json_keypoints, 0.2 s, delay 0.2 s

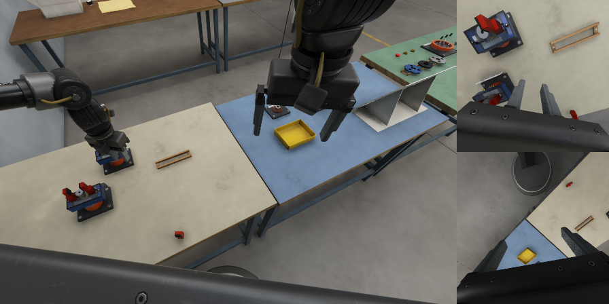R 380 -75 493, 0 0 -100, 0 100 0, 110. L 482 437 176, 0 1 -100, -5 -100 -1, 32. Camera 123 9 761, 59 7 -81, 12 -99 0
{"right": {"points": [379.7, -74.5, 612.9, 379.5, -139.5, 492.9, 379.5, -9.5, 492.9]}, "left": {"points": [482.2, 436.8, 295.8, 481.0, 411.5, 175.6, 483.5, 463.4, 175.9]}}

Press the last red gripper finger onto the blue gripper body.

{"right": {"points": [379.4, -74.7, 613.2, 379.4, -139.7, 493.2, 379.2, -9.7, 493.2]}, "left": {"points": [413.0, 360.3, 280.1, 400.2, 336.9, 160.2, 425.2, 382.5, 160.0]}}
